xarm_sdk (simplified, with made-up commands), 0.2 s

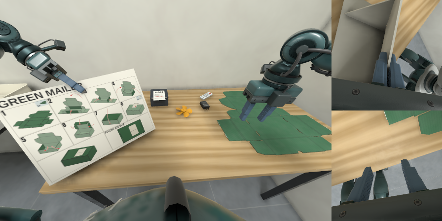R 404 -267 216, 0 0 -100, 0 -100 0, 50. L 444 336 275, -1 -66 -75, -66 -56 50, 3. Base. Head 4 40. Camera 114 6 472, 76 5 -65, 7 -100 0
right.set_servo_cartesian([404.3, -267.0, 215.8, -179.9, 0.0, 0.0])
right.set_gripper_position(385)
left.set_servo_cartesian([444.2, 336.1, 275.0, 146.0, -25.7, -33.4])
left.set_gripper_position(21)
base.move(0.0, 0.0, 0.0)
head.move(3.9, 40.2)

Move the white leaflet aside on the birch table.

right.set_servo_cartesian([404.0, -267.2, 215.8, -180.0, 0.0, 0.0])
left.set_servo_cartesian([450.4, 356.6, 275.0, 146.0, -25.7, -23.4])
left.set_gripper_position(0)
base.move(-0.1, -0.1, 0.0)
